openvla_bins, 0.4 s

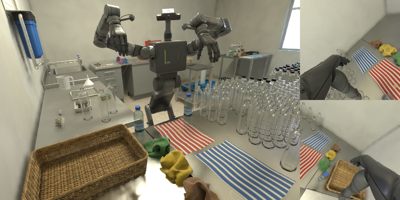R -139 -246 825, 4 92 38, 37 34 -87, 96, tips 15 -12 123, 21 106 124, 4 106 125, -13 107 122, -28 104 102. L 307 -228 887, 4 92 38, -37 -34 86, 96, tips 15 12 123, 21 -106 124, 4 -106 125, -13 -107 122, -28 -104 102. Base. Camera 604, -4 -92 -38

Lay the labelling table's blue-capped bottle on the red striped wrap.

128 128 128 128 128 128 255 128 128 128 128 128 128 128 128 128 128 128 128 128 128 128 148 135 138 129 137 131 255 128 128 128 128 128 128 128 128 128 128 128 128 128 128 128 128 128 128
